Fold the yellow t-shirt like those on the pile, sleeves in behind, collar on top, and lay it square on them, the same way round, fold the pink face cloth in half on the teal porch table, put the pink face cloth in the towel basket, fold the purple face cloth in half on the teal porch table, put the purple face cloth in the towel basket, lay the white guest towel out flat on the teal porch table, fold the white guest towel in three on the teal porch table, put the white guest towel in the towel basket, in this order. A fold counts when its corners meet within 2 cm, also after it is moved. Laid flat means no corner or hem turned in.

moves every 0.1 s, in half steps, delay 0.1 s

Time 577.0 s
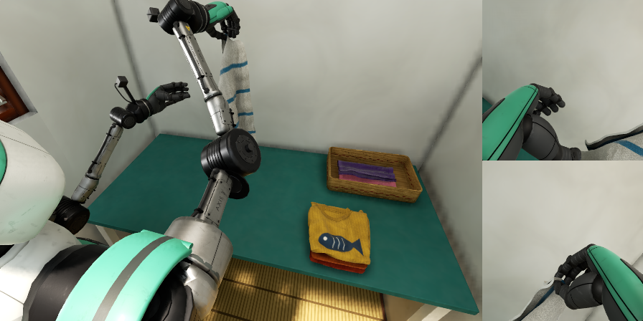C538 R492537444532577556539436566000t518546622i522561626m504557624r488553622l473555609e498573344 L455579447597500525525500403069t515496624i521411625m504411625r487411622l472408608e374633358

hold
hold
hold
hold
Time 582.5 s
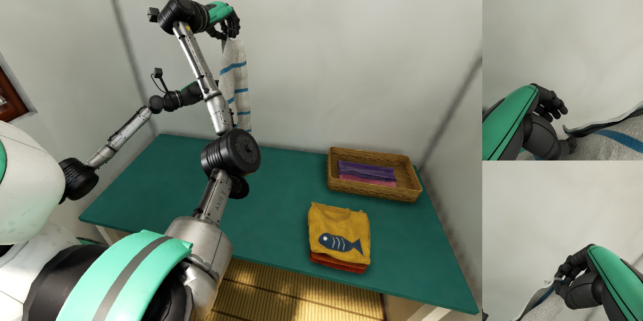C538 R492537444532577556539436566000t518546622i522561626m504557624r488553622l473555609e498573344 L484581456599500489489500401038t515480624i521427625m504426625r488426622l473424609e384610374

L526500498
L526500498
L526500498
L526498500
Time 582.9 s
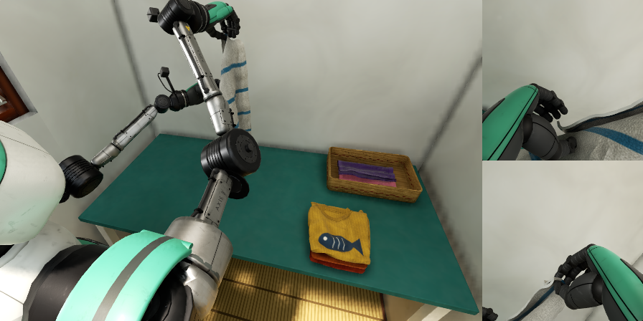C538 R492537444532577556539436566000t518546622i522561626m504557624r488553622l473555609e498573344 L490582456599500489489500401038t515480624i521427625m504426625r488426622l473424609e388608374

L524498498
L520500498
L514500499
L510498501
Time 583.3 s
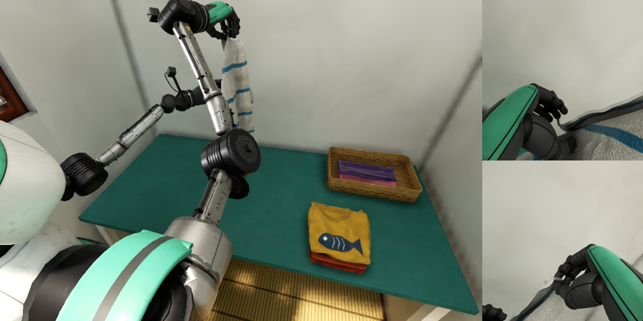C538 R492537444532577556539436566000t518546622i522561626m504557624r488553622l473555609e498573344 L495581455599500489489500401038t515480624i521427625m504426625r488426622l473424609e392606374

hold
hold
hold
hold
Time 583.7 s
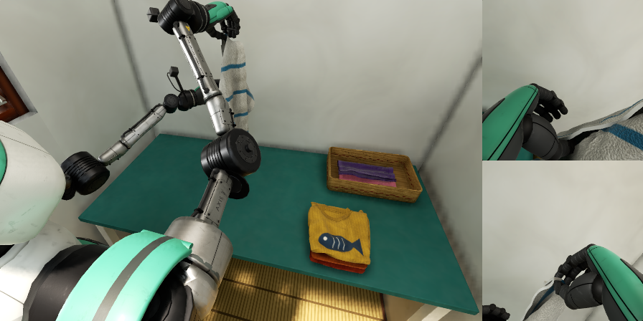C538 R492537444532577556539436566000t518546622i522561626m504557624r488553622l473555609e498573344 L495581456599500489489499401038t515480624i521427625m504426625r488426622l473424609e393606374

L500500498
hold
hold
hold
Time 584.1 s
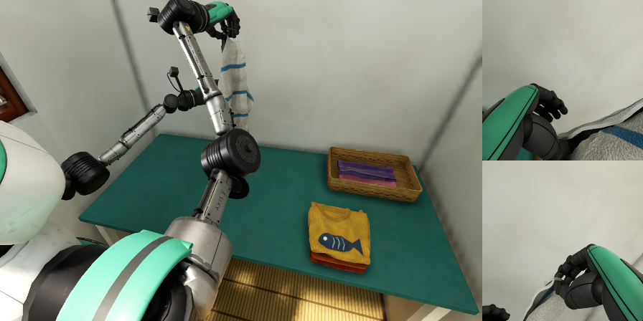C538 R492537444532577556539436566000t518546622i522561626m504557624r488553622l473555609e498573344 L495582456599500489489499401038t515480624i521427625m504426625r488426622l473424609e393606374

hold
hold
hold
hold
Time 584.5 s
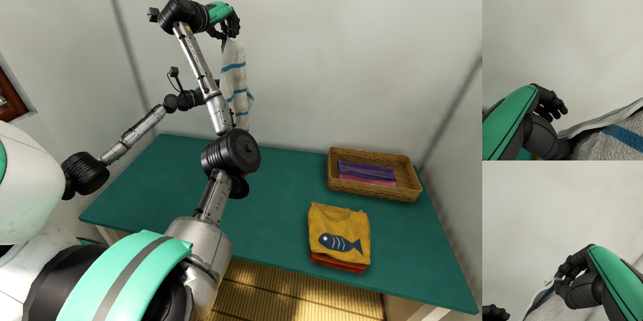C538 R492537444532577556539436566000t518546622i522561626m504557624r488553622l473555609e498573344 L495582456599500489489499401038t515480624i521427625m504426625r488426622l473424609e393606374

hold
hold
hold
hold
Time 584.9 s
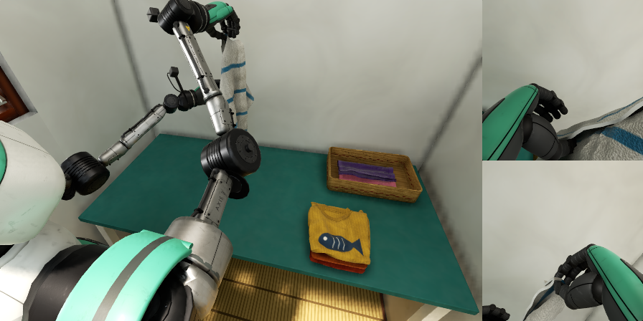C538 R492537444532577556539436566000t518546622i522561626m504557624r488553622l473555609e498573344 L495582456599500489489499401038t515480624i521427625m504426625r488426622l473424609e393606374

hold
hold
hold
hold
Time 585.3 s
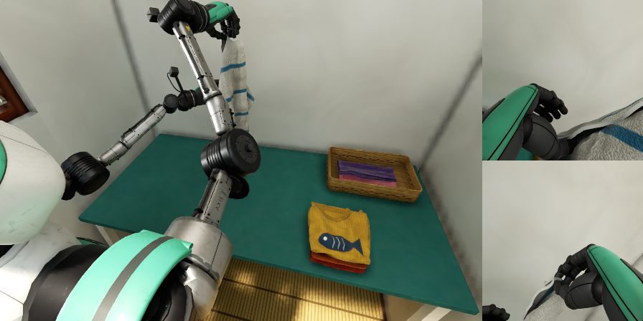C538 R492537444532577556539436566000t518546622i522561626m504557624r488553622l473555609e498573344 L495582456599500489489499401038t515480624i521427625m504426625r488426622l473424609e393606374

hold
hold
hold
hold
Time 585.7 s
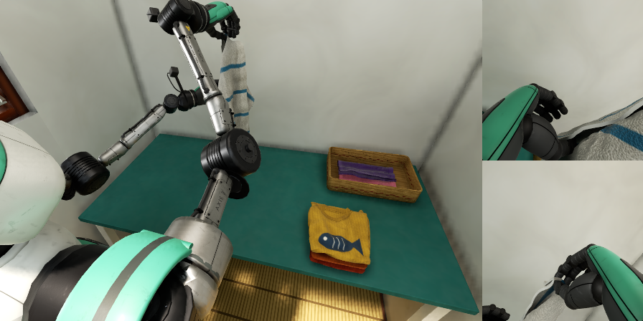C538 R492537444532577556539436566000t518546622i522561626m504557624r488553622l473555609e498573344 L495582456599500489489499401038t515480624i521427625m504426625r488426622l473424609e393606374

hold
hold
hold
hold
